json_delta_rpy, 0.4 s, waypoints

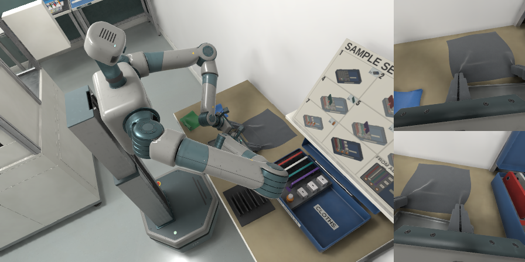R 539 -208 18, 71 0 -70, 1 -100 1, 2. L 536 -38 18, 71 1 -70, 1 -100 0, 2. Base. Camera 135 -803 1078, 12 63 -77, 90 -40 -18

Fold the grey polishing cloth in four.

{"right": {"position": {"x": 4.6, "y": 1.3, "z": 32.3}, "rotation": {"roll": 0.3, "pitch": 2.8, "yaw": 0.0}}, "left": {"position": {"x": 4.9, "y": -0.9, "z": 32.3}, "rotation": {"roll": -0.5, "pitch": 2.7, "yaw": -0.3}, "grip": 0.02}}
